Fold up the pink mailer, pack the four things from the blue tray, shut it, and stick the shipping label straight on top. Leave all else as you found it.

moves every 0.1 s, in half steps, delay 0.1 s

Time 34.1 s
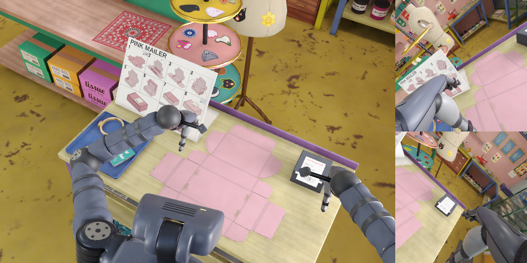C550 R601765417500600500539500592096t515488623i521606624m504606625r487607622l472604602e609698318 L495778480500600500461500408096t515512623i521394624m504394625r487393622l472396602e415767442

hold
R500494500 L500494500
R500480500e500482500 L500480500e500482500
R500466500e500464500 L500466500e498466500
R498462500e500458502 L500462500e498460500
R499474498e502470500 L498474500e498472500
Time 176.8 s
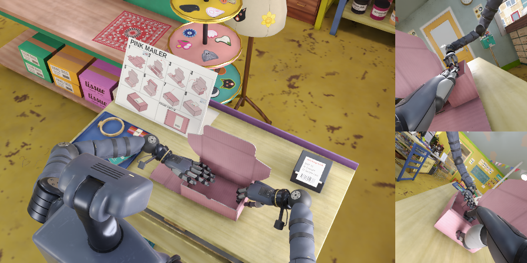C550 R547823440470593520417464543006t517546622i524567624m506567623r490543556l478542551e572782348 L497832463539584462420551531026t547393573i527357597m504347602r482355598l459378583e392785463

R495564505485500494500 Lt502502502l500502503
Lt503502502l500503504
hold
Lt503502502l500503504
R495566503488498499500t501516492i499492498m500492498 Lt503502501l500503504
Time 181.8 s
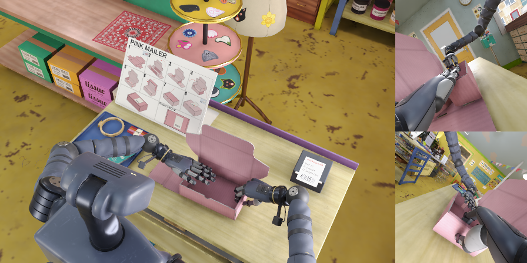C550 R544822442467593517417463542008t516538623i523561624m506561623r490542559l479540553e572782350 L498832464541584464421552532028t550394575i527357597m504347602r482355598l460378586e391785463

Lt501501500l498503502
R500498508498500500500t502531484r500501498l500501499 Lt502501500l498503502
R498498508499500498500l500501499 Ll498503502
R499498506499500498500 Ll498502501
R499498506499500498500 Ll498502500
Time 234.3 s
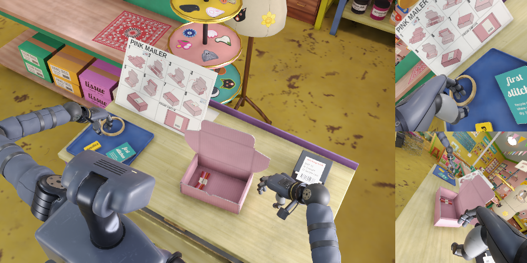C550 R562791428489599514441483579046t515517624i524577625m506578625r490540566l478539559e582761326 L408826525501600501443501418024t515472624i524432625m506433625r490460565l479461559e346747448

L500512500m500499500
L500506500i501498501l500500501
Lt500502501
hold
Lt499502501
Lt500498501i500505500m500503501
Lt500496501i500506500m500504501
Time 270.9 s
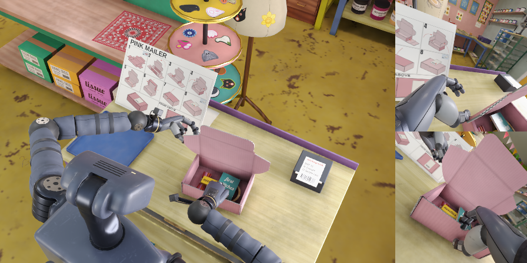C550 R518823446513596525539471587028t515526625i523568626m506568626r490539565l479539560e565788359 L498803497572557461455496411039t515480624i524426625m506425625r490460566l479461560e377762469

L513512456504494499500
L523510465504494499500t500505501
L531506473503494497500t500506501
L537500484503492497500t501507501
L544496497504492499500t501506501
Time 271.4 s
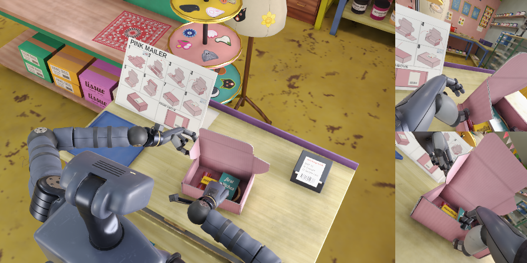C550 R518823445513596526539471587028t515526625i523568626m506568626r490540566l479539560e565788359 L501804486575557467460500408037t514478624i524426625m506425625r490460566l479461560e376771465

L538494503502494499500t502505501
L521498505
Rr500500506 L507502504500498500500
Lt503500500
L505502503t503499500
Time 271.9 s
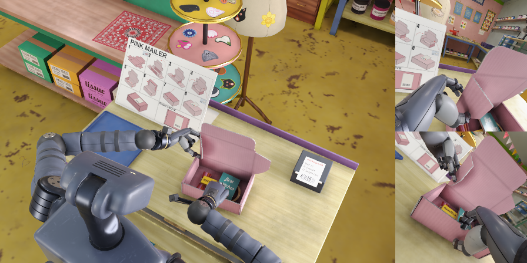C550 R518823445513596526539471587028t515526625i523568626m506568626r490540566l479539560e565788359 L507803485577557472464503407043t513484625i524426625m506425625r490460566l479461560e382776465

Rr500499506 L507502504t502494500i500505500m500504500
L510502502
Rr500499505 L512502503t501499500m500504501
L514502503i500505500m500504500
L514502503m500504500
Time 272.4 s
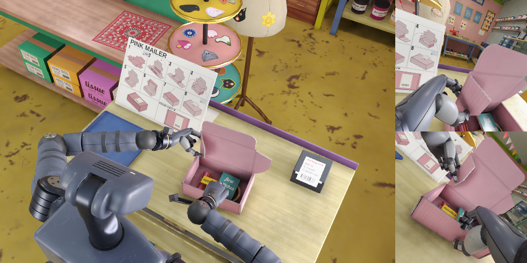C550 R518823446513596526539471587028t515526625i523568626m506568626r490540566l479539560e565788359 L508803485577557472464503407034t514479625i524431625m506429625r490460566l479461560e383777465

L514502503i500505500m500505500
L512502503i500505500m500505500
L512502501i500505500m500505500
L514502501i500505500m500505500
L514502501i500505500m500505500e511498505
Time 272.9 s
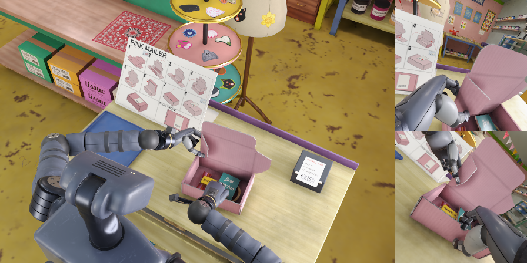C550 R518823446513596526539471587028t515526625i523568626m506568626r490539566l479539560e565788359 L511802485577557472464503407028t513480624i524439625m506437625r490460566l479461560e386778466

L514502501i500505500m500505500
L514502503i500505500m500505500
L512502503i500505500m500505500
Rr499500505 Li500506500m500505500
Li500501500m500505500
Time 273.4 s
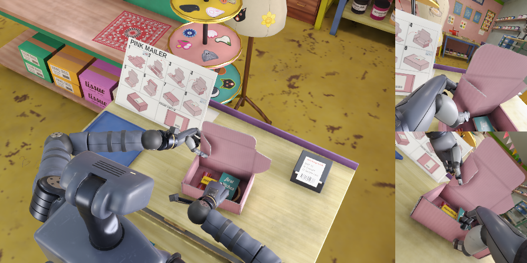C550 R518823446513596526539471587028t515526625i523568626m506568626r490539566l479539560e565788359 L513802485577557472464503407022t512481624i524445626m506444625r490460566l479461560e387777466

L503502503t503492499i499502499m500501499
Rr500500505 Lt504483497i498505497m500503497r500499498l500500498
Lt504476494i498509496m500507495r500500497l501500497
Lt503478494i498510495m499509495
Lt501484496i498511496m499510496r500500497l501499497
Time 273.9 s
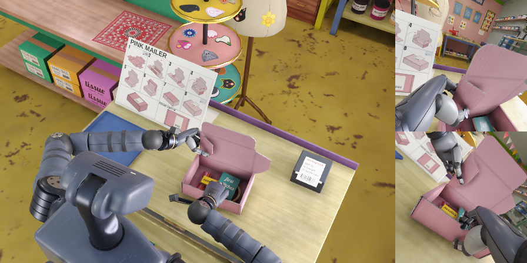C550 R518823445513596526539471587028t515526625i523568626m506568626r490540565l479539560e565788359 L513802484577557472464503407009t514472623i523449624m506448624r490460565l479461558e388777466

Lt500494499i499507498m500506498r500500497
Rr501499506 Lt500493499i498507498m500506498r500500497l500500498
Li498505498m500505498r500500497l500500498
Lt500489498i498507498m499507498l500500498
Lr500500497l500499498
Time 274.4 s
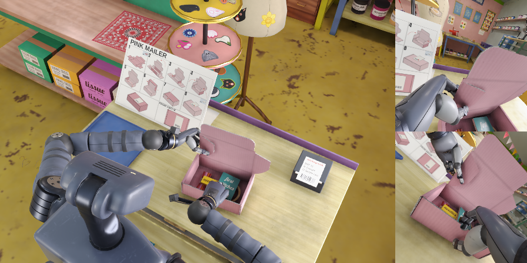C550 R518823446513596526539471587028t515526625i523568626m506568626r490540565l479539560e565788359 L513802485577557472464503407004t514470623i523452624m506451624r491460560l479460555e388778466

L501504504t499488497i498508497m499508497r500499497l500499498
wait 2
L501504502r499499499l500499499
Lt499486496
Rt500497500i500503500m500503500 L500504502t500489497i499505498m500506497
Rt500494500i500506500m500506500r499499506 L495504505t500496499i500502499m500502499r501500500
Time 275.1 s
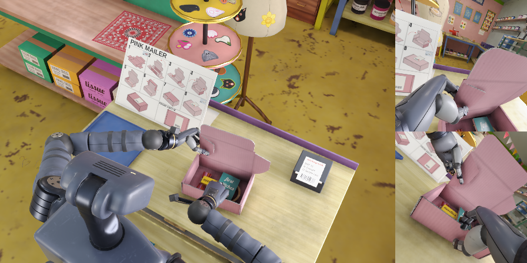C550 R518823446513596526539471588028t515526625i523568626m506569626r491540565l479539560e565788359 L513802485577557472464503407003t514470624i523453625m506451625r490459556l478458551e388778466

L488504507t500501500i500499500m500499500l500501501
L485504509t500502500i500498500m500498500
L484504508t499503500i500496500m500497500
L485504509t499503499i500496500m500496499
R499524498 L483502510t500508499i499487499m500486498r499500503l501501502
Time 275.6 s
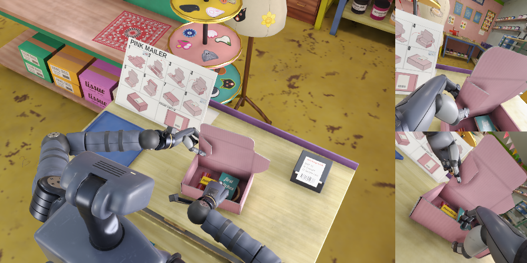C550 R518823446513596526539471588039t515520625i523574626m506574626r490539565l478539560e565788359 L510802485577557472464503407015t514476624i524447625m506447626r491459557l478459552e384777466

R497506497r501500506 L468500515t501507499i499482499m500482499r499501504l501502503
R494482499 L451498517501500502500t501506500i499483499r499501507l501501505
R503446513494498507500e509470521 L434490517507500512500t501502500i500493500m500495501
R515414522488498507500r500501498e518448533 L423484510513500524500t500497501i500500501r500500504l500500503
R530406522485498511500r500501496e519442530 L431484487516498529500t500493501r500500502
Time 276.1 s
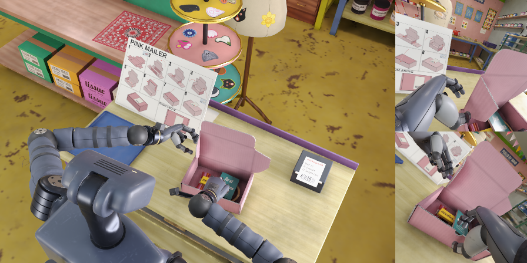C550 R518815447510597522539476589040t515520625i523574626m506574626r491539571l479539560e566786362 L497801489573563475465504407039t515484624i523430624m506430625r490460564l479461557e375771465

R544418515484498515500e524446510 L448488460515498531500t500492500r500500502l500500502
R567444502492498523500e539460460 L467492432517500531500t500494500
R589470489502496532500r500500499 L480496415517500531500
R602488480508496535500 L496498408515500532500e538504520
R607494475508496535500 L512498412515500532500
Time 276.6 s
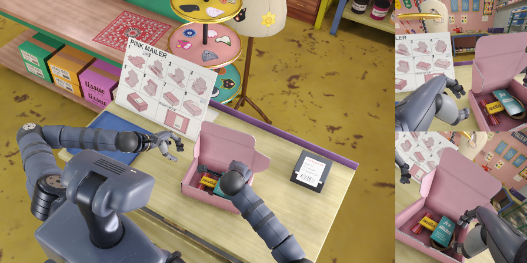C550 R534799448489598515540491591040t515520625i523574626m506574626r491540567l479539560e574774356 L485800475553584487464508407029t515475624i523431625m506431625r490460566l479461559e369764464

R609496476505496536500 L537498425517498531500
R606498479507496537500 L561502437517498531500
R605500483507496537500 L582502444517500531500e677520527
R599500490507496537500 L590502446517500531500e682504512
R582504512508496535500 L588502446517498531500e675496494
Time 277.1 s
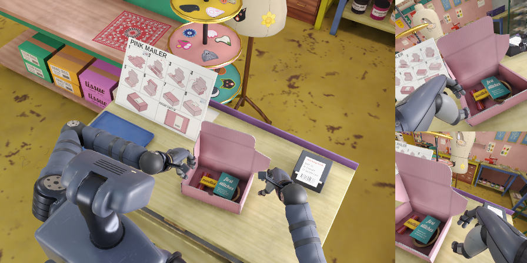C550 R562798442457588520538498592040t515520625i523574626m506574626r491540567l479539560e580769332 L498800457526596501462512408028t515475624i523431625m506431625r490460566l479461559e401769472

R558510539508496535500 L581510448516498529500e658492477
R536516573508496535500 L563534460518498519500
R522522592506496534500 L544560474520500509500
R514522594504496532500 L520576484518500500500
R511522589505498530500 L504580493516500494500
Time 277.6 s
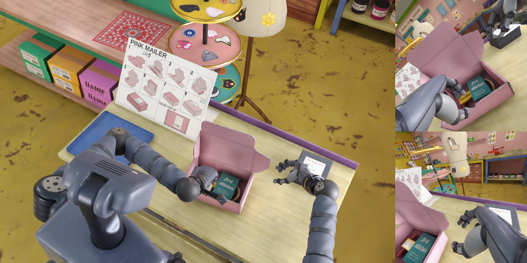C550 R574801459429567522534504594040t515520625i523574626m506574626r491540567l479539560e576775346 L515809447508598519461520410028t515475624i523431625m506431625r490460566l479461559e437770467

R507516564505498522500 L497568497512500495500e494528490
R504508526502500509500 L498548501505500497500
R503502503 L501534502
L502530500
L502528500
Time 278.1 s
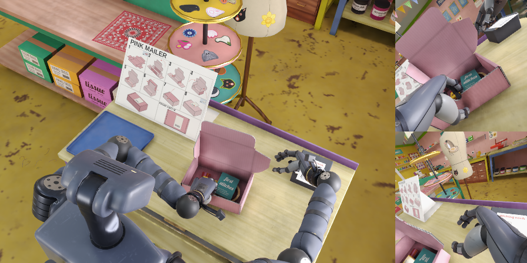C550 R575803469421557523532506595040t515520625i523574626m506574626r491540567l479539560e570776365 L515823447511596526462528412028t515475624i523431625m506431625r490459563l479461559e437777463

Lr500500503
hold
L500524500
Lr500501506
hold
R503502503 Lr500502507
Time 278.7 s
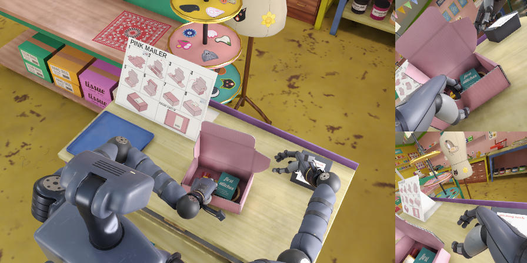C550 R575803469421557523532506594040t515520625i523574626m506574626r491540567l479539560e570776364 L515823448510596526462528412028t515475624i523431625m506431625r490458561l478461559e437778463

R505504503 Lr500502508
hold
Lr500501509
R503502505 Lr500501509
Lr500501510
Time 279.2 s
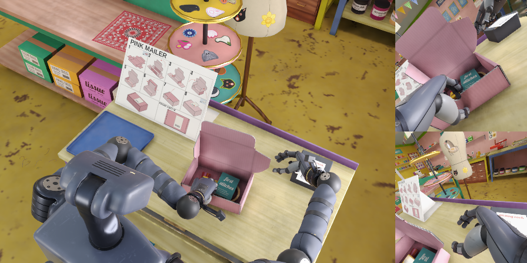C550 R575803469421557523532506594040t515520625i523574626m506574626r491540567l479539560e570776364 L515823447510596526462528412028t515475624i523431625m506431625r490459562l478461560e438778463

R499504506
R474504514 Lr500501511
R452504519 Lr500502511
R456504502500502500500
R473506477502502499500e515514448 Lr501501511
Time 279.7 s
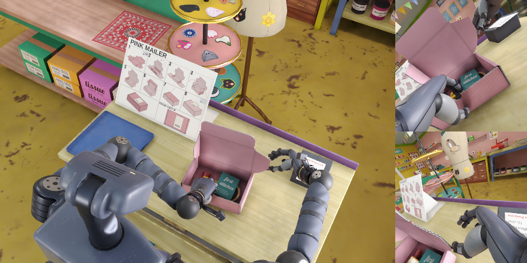C550 R568803471421557523532506594039t515520625i523574626m506574626r491540567l479539560e569778364 L515823447510596526462528412028t515475624i523431625m506431625r490461565l478461560e438778463

R476508463504504499500t501499500
R468510461504506499500t501498500
R462512472504506499500t501496500
R461512484504506499500t501495500 Lr499500510
R461508499502506500500t500493501
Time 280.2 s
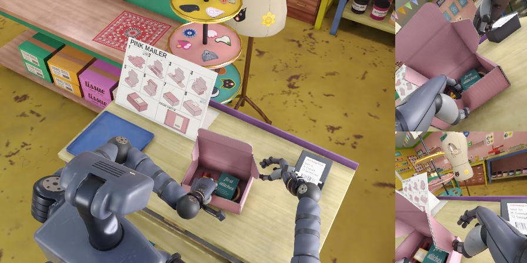C550 R559804462424558530537501593036t515524624i523574626m506574626r491540567l479539560e572782348 L515822447510596527462528412028t515475624i523431625m506431625r491461566l479461560e438778463

R463504509502506500500
R468498523504506499500t500493501 Lr500499509
R474496531504508499500t501495500
R485496525
Lr499499508
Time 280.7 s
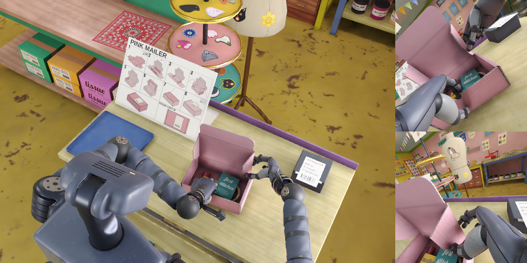C550 R550803465426557536543498590043t514516624i523574626m506574626r491540567l479539560e572784346 L515822447510596527462528412028t515475624i523431625m506431625r491461566l479461560e438778463

R502502507500500500500t502500500
Rt503501501
Rt502504501i500495500m500495500 Lr500499508
R499504506t501506500i500494500m500494500
R496504509t501507500i500494500m500494500 Lr500499507
R495504511t501507500i500494500m500494500
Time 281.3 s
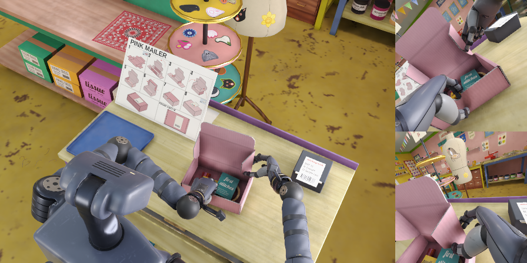C550 R550803466427557536543497590038t514518625i523570626m506571626r491540567l479539560e572784347 L515822447510596527462528412028t515475624i523431625m506431625r490461566l479461560e438778463

R495502511t501506500i500494500m500494500
R495502511t501501500i500494500m500494500
R493502511t501506499i500497499m500498499
R493502511t502515496i500495498m500495497r499500497l500500498
R491502510t503523494i499493497m500493496
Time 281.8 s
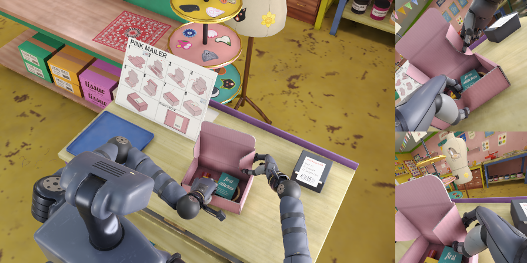C550 R548803468427558536543498590027t514522625i523563626m506564626r491540567l479539560e571784349 L515822447510596527462528412028t515475624i523431625m506431625r490460565l479461560e438778463

R493502511t503523493i499491497m500491496r500500497l501500497
R491502510t502517495i499491497m500491497r500500497
R491502510t501511497i499492498m500492498r500500497l501501498 Lr501500508
R491502510i499494499m500493499r500500497l500500498
R494502509t500509497i499495499r500500497l500500498
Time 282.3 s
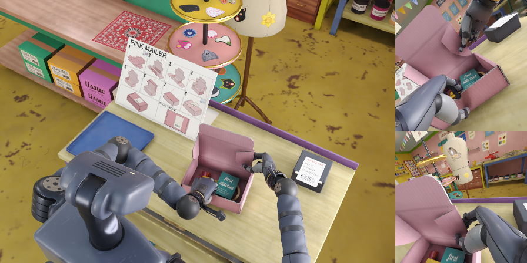C550 R546802469427558537543497590003t516538621i523555622m506557622r490540562l479540556e571784350 L515823447510596527462528412028t515475624i523431625m506431625r490460565l479461560e438778463

Rt500510497i499495499m500494499l500500498 Lr500501508
Rt501512496i500495499m500493498r500501497l500501498
Ri500494499l500501498
R495506505t501513496m499492498r500501498l500501498 Lr499501508
Ri499494498m499492497r500501498l500501498
Rt501514495i499494498
Rr499501499
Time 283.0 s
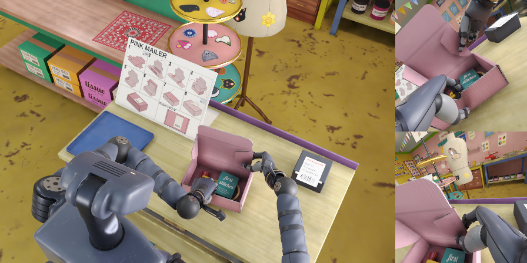C550 R546802470427557537543497590002t515537623i523553624m506555624r490541557l478542551e571784351 L515823447510596526462528412028t515475624i523431625m506431625r490460565l479461560e438778463

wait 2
R499506504t500507498i499497499m500496499r500501500 Lt500506500i500494500m500494500
R503506503t500499500i499500500m500499500r501500500
R508506502t500499500i500502500m500501500
R512506501t500498500i500503500m500503500
R514504501t500498500i501503500m500504500
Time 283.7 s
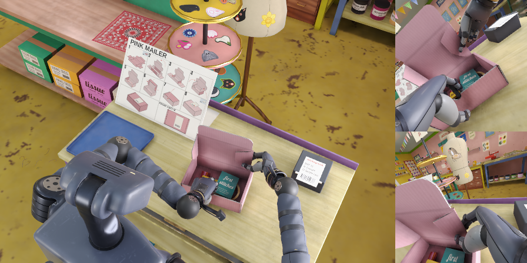C550 R547802470427557536543497590006t515535623i523555624m506556624r490542556l478542551e571784351 L515823447510596526462528412039t515480624i523426625m506426625r490461565l478461560e438778463

R519502499t500494500i500508500m500508500r500499502l500499501 L500524500
R535500490t500493500i500510500m500509500l501497503 L499506498
R550496480499500498500t500493500i500510500r499499506l500499504 L499482496496500499500e499488506
R558474483493498486500t500496501i500505501m500503501r499499504l500499503 L496444501490496500500r501501506e501470513
R555444493488496474500t500500501i500501501l500500502 L493408504485494502500r500500499
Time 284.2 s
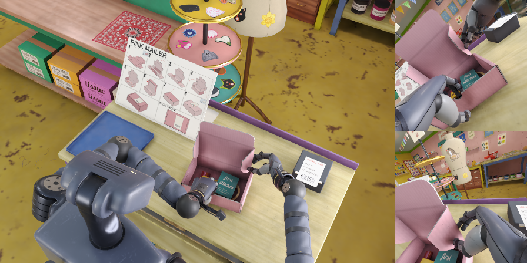C550 R554802467427558536543498590026t515526624i523567625m506567625r491541559l479540554e572783348 L515821447509596525462527412040t515481624i523426625m506425625r490461572l479461560e438777464

R533418502485494469500i500499500r500500502l500500503e527428523 L484410508484500504500r500500496
R509404504485494469500r500500502e524422529 L478434513486510505500r500500495
R494396507485496468500i500499500r500500502l500500503 L480464514495522503500r500499496
R485396509485496468500r500500502 L485484511502532499500r500498497
R475402510485494469500r500500502l501500501 L485494509505536497500
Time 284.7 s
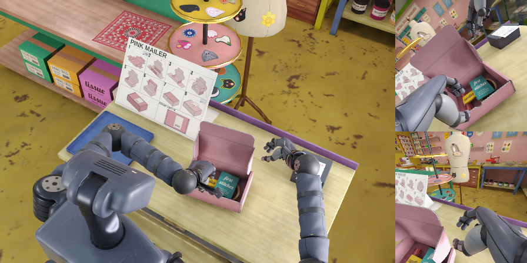C550 R562781467444579525538498592027t515526625i524568625m506568626r490540563l478540558e578765354 L511802449507599514456516412040t515481624i523426625m506425625r490461568l479461560e433767469

R466416512485496468500r500500502l501500501 L483496510505536495500
R455440516496500466500 L483498510505538495500
R444464517506502467500l500499501 L483500512505538495500
R438484518511504466500 L481502512505536497500e427480511
R433492520511506466500 L481504512505536497500
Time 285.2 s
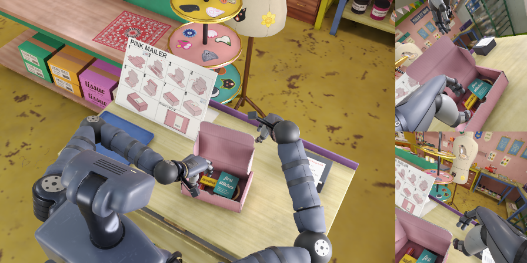C550 R553762470471594518536493593027t515526625i524567625m506568626r490540566l479539559e577750366 L507801452516598515429522433040t515481624i523426625m506425625r490460567l479461560e415764474

R426496523510504467500e479480542 L480504514505538495500
R426498523510504467500e477482544 L480504516505538495500
R426496523513504466500e471486549 L480504514505536495500
R433498520512504468500e467488551 L481502512505536497500
R458498512507502479500e477488534 L482500514505538497500
